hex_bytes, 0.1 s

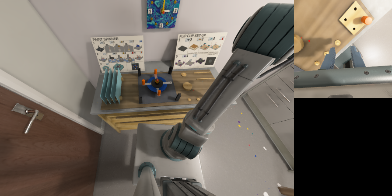R 490 528 384, -1 100 0, 80 0 -60, 35. Base. Camera 661, 0 86 51, 100 0 0

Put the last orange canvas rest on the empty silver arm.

8958CC83180380D800AE5800800800
